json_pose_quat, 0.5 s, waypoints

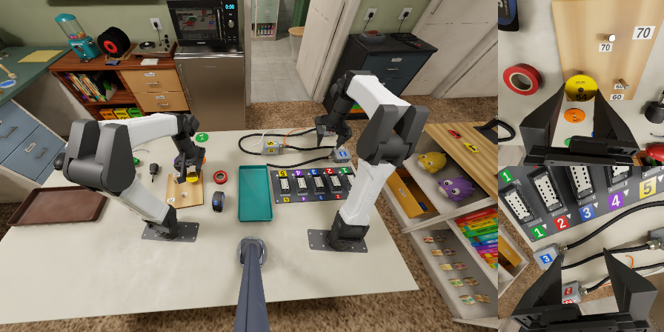R 399 -297 127, -3 1 -100, 4 100 1, 75. L 271 262 49, 1 0 -100, -1 100 0, 53. Camera -87 4 636, 58 3 -81, 6 -100 0
{"right": {"position": [0.399, -0.297, 0.127], "rotation": [0.013, -0.019, -1.000, -0.007], "gripper": 0.075}, "left": {"position": [0.271, 0.262, 0.049], "rotation": [0.004, -0.003, 1.000, 0.002], "gripper": 0.053}}

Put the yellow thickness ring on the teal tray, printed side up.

{"left": {"position": [0.262, 0.191, 0.099], "rotation": [0.008, 0.000, 1.000, -0.001], "gripper": 0.043}}
